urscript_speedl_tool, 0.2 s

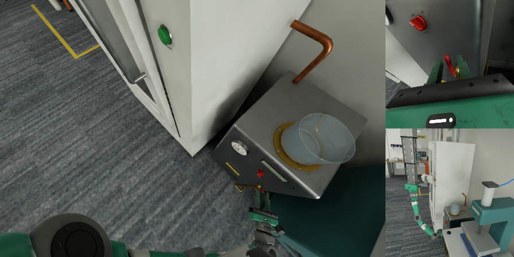R 348 718 -72, 25 20 95, 96 4 -27, 34. Base. Camera 1302, 0 93 36, 100 0 0

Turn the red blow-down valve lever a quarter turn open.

speedl(in_tool([-0.019, -0.008, -0.157, -0.15, -0.28, -0.01]), a=5)
rq_move(83)
set_base([0.000, 0.000, 0.00])
